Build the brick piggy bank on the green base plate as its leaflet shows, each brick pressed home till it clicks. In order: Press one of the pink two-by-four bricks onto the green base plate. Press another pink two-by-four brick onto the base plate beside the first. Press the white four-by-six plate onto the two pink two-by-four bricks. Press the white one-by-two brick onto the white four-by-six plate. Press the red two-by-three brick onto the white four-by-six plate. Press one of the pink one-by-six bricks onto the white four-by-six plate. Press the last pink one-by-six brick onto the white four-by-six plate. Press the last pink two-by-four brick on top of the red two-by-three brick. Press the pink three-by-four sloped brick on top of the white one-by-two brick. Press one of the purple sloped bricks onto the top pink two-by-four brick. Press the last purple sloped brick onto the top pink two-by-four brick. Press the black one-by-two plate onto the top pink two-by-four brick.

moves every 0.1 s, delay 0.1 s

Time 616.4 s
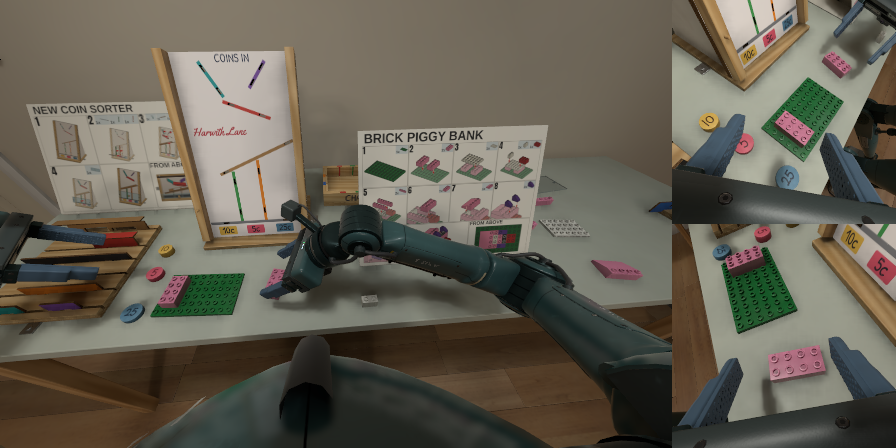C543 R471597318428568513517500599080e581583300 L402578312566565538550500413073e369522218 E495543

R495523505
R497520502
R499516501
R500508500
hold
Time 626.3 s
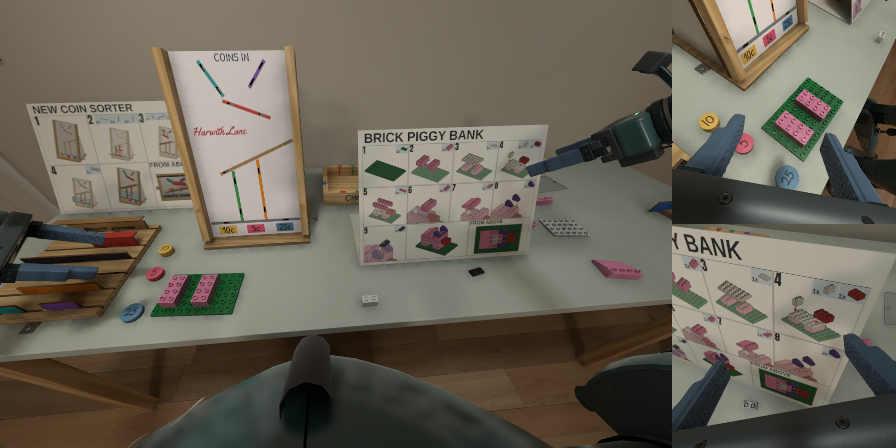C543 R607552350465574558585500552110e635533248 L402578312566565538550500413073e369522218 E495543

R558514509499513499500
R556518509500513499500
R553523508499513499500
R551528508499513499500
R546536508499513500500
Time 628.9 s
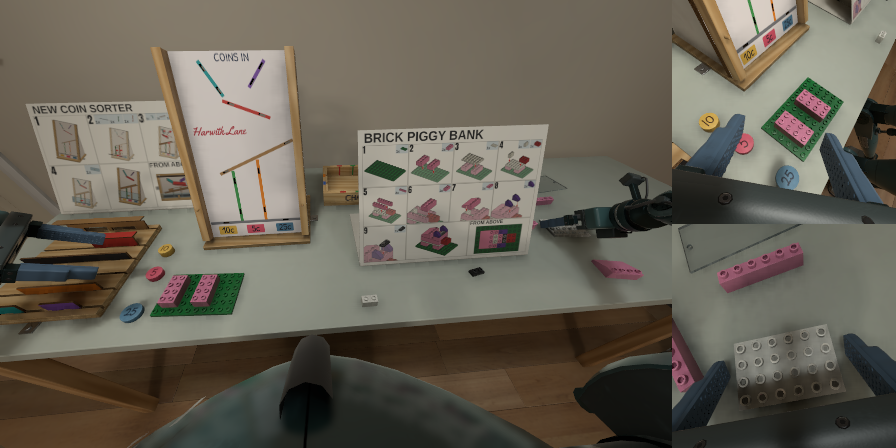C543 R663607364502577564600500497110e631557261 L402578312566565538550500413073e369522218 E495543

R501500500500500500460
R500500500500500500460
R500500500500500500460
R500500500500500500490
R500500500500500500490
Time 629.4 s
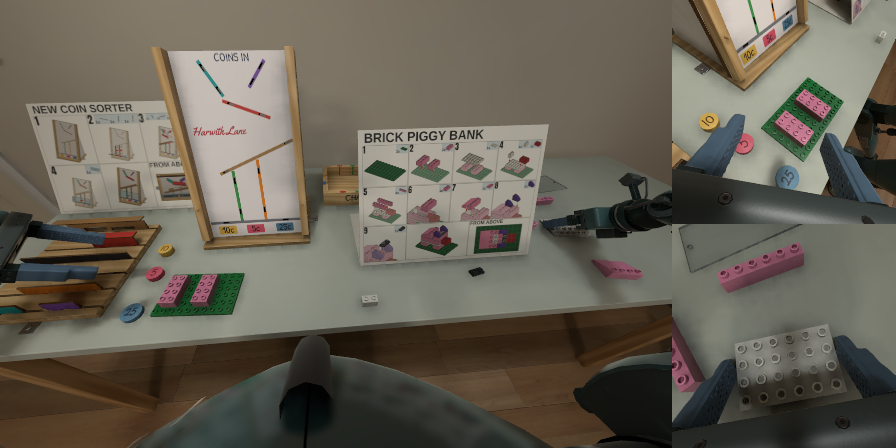C543 R663607364502577564600500497095e631557261 L402578312566565538550500413073e369522218 E495543

R500500500500500500490
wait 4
R500488500
R499474500500499500500
R499458500500496500500
R497450499499492500500
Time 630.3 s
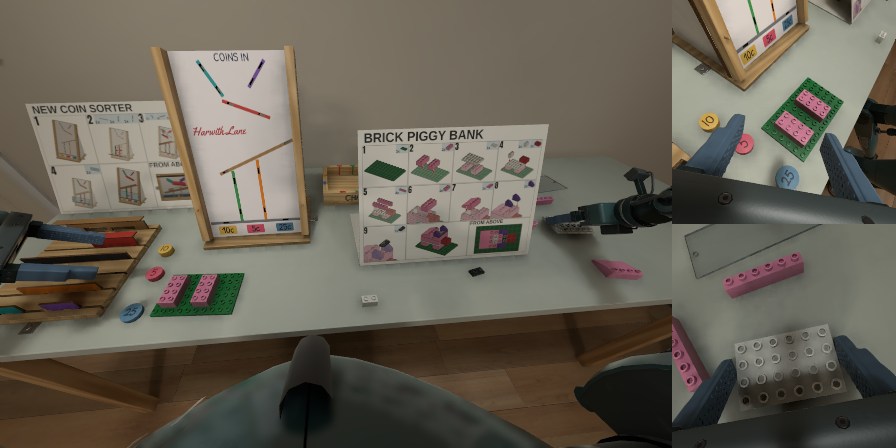C543 R663602364502577564600500498094e631555261 L402578312566565538550500413073e369522218 E495543

R494446497499487500500
R491445494499483500500
R485447491499481500500
R479450487498481500500
R470460480498481500500
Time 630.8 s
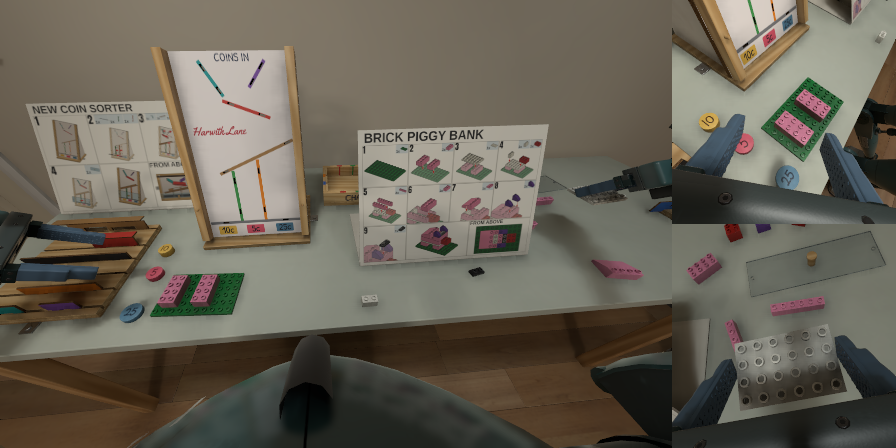C543 R658575362486577562597500523094e631549263 L402578312566565538550500413073e369522218 E495543

R462470474499480500500
R456484469499480500500
R451494468499480501500
R447499469499480501500
R446500471499480502500
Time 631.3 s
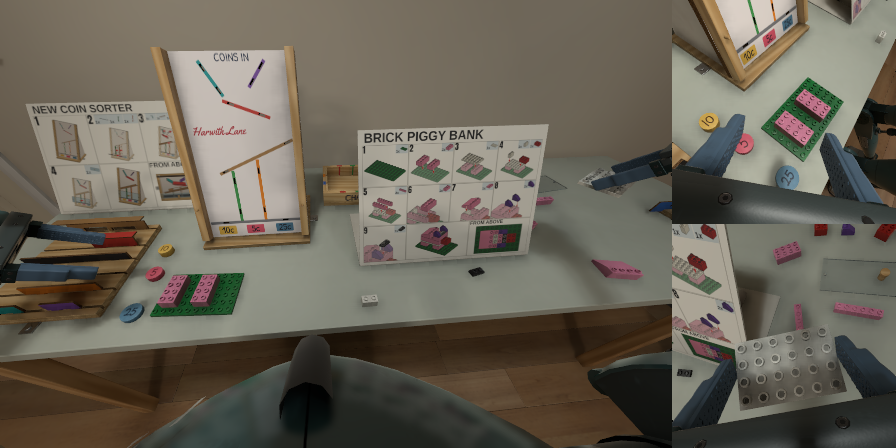C543 R638561348466579552583499556094e635539251 L402578312566565538550500413073e369522218 E495543

R444500474500480502500
R444499477500480502500
R443498479500480502500
R444498481500481502500
R447498482500482502500
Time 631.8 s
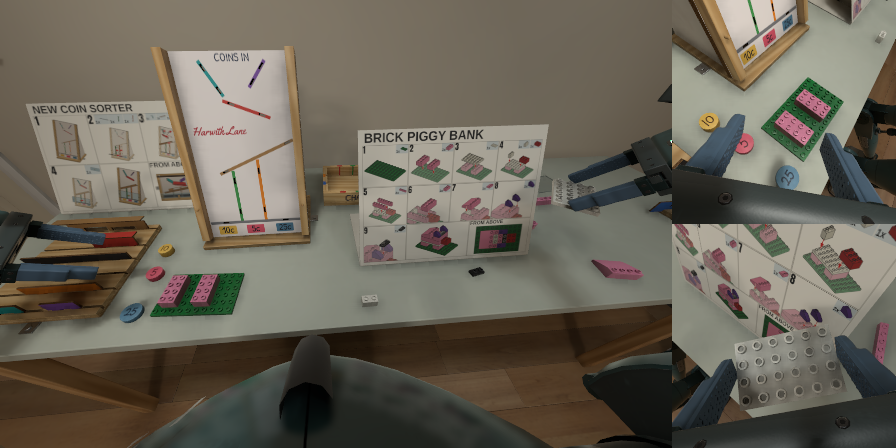C543 R609559335449578536558500581094e635529242 L402578312566565538550500413073e369522218 E495543

R453498483500483502500
R464499485500487502500
R477500489500492501500
R488500493500496501500
hold
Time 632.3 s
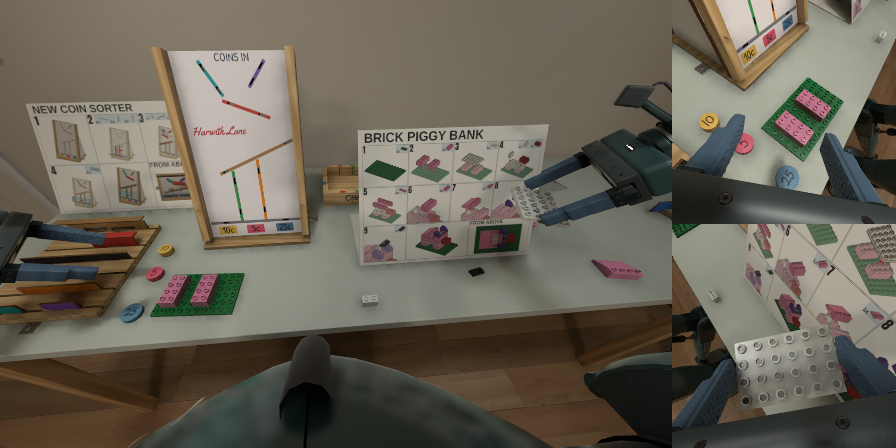C543 R588559327440577522535500594094e635530243 L402578312566565538550500413073e369522218 E495543

hold
hold
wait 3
R500501501
hold
hold
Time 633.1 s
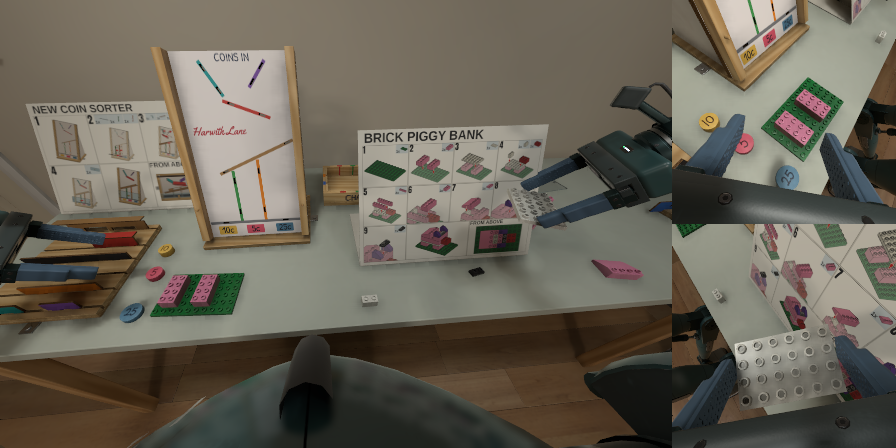C543 R587559327439577522534500594094e635530243 L402578312566565538550500413073e369522218 E495543

hold
B499501500
B498504500
B497508500
B497513500
B495517500
B494522499
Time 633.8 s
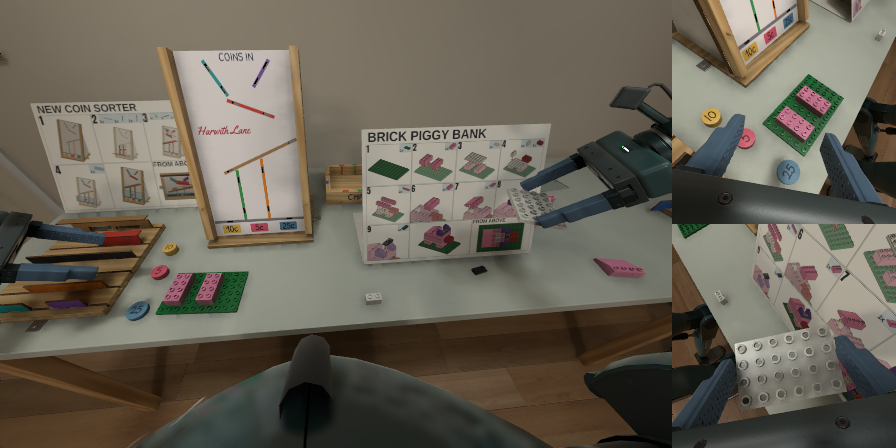C543 R587559327439576522534500594094e635531243 L402578312566565538550500413073e369522218 E495543

B493525499
B492528499
B491531500
B490534499
B489536499
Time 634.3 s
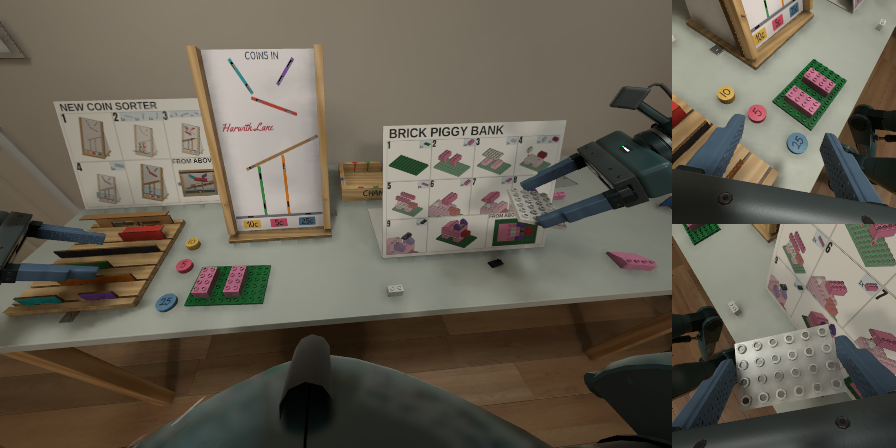C543 R587559327439576522534500594094e635530243 L402578312566565538550500413073e369522218 E495543

B489538499
B489539499
B489538499
B489538499
B489538499
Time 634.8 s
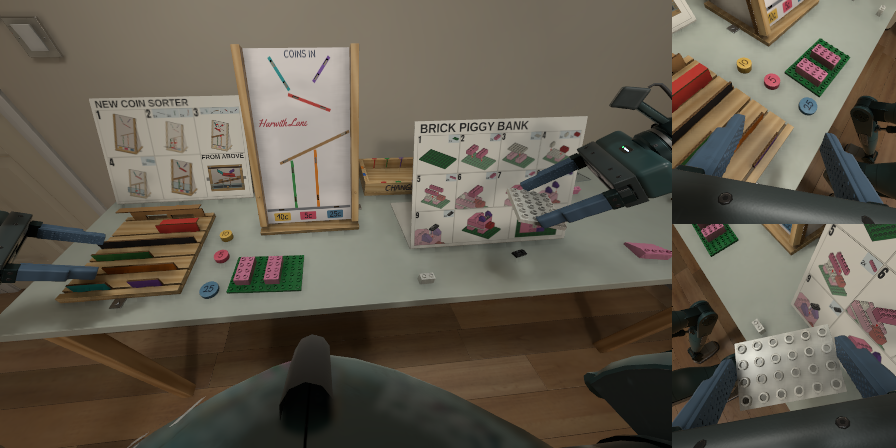C543 R587559327439577522534500594094e635530243 L402578312566565538550500413073e370522218 E495543

B489537499
B489535499
B490534499
B491530499
B492528500
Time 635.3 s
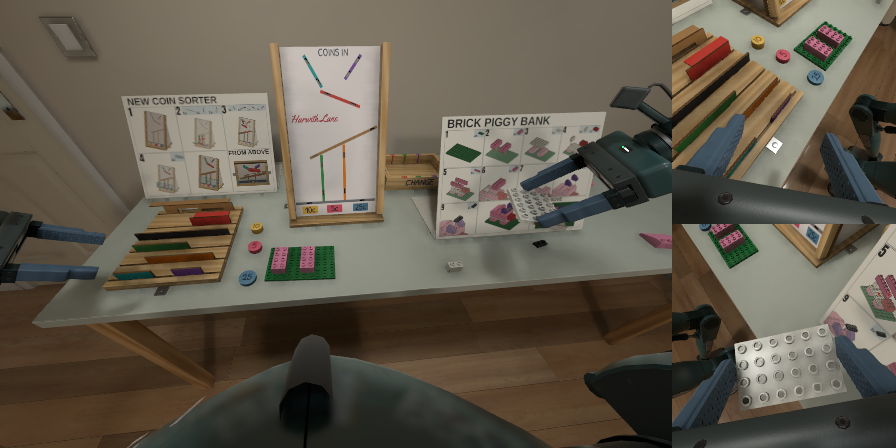C543 R587559327439577522534500594094e635531243 L402578312566565538550500413073e370522218 E495543

B493524500
B494520500
B495516499
B497512499
B498507500
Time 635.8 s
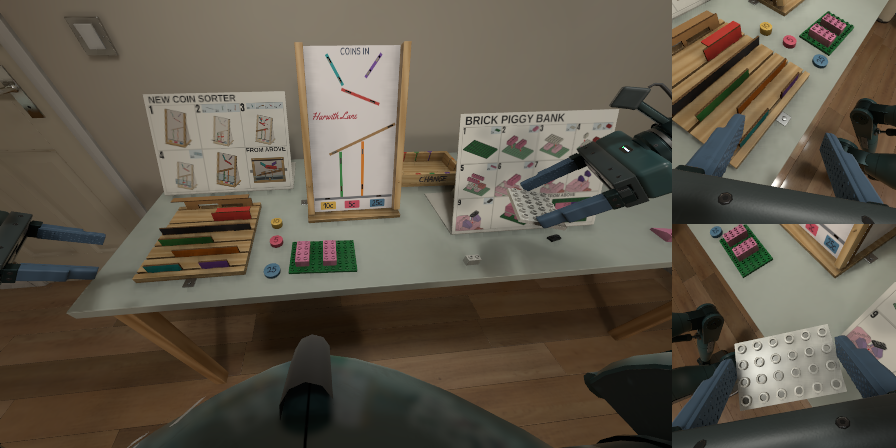C543 R587559327439577522534500594094e635530243 L402578312566565538550500413073e370522218 E495543

hold
hold
hold
R500500500
hold
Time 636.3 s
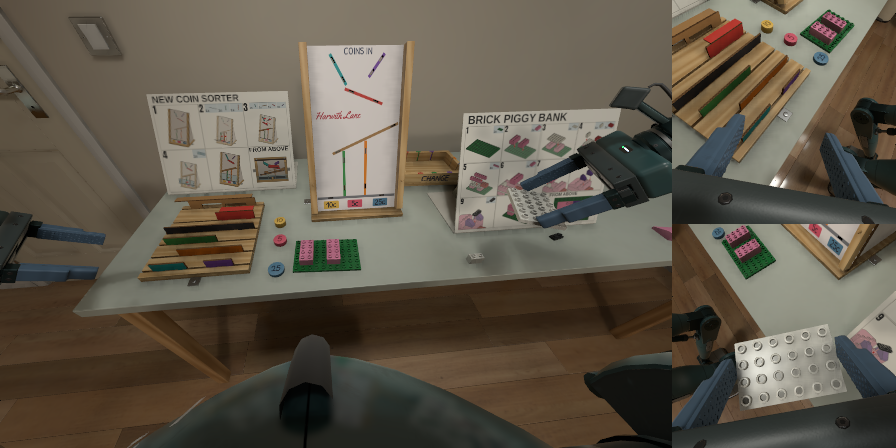C543 R587559327439577522534500594094e635530243 L402578312566565538550500413073e369522218 E495543

hold
R488502504500504500500
R475504508500508500500
R462507511501512500500
R455509514501515500500
R450509515501517501500
